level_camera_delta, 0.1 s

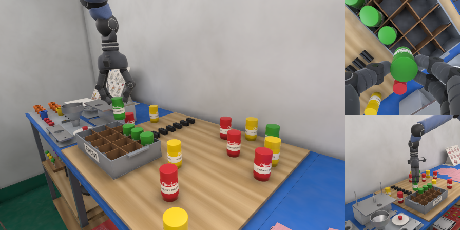R -226 185 796, 0 100 0, -100 0 5, 36, tips 0 -29 176, 15 29 178, -15 29 178. Base. Camera 388, -2 32 95, 100 5 0

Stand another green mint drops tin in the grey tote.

R500509500500500501486t500513496i500488497m500489497 B500500500
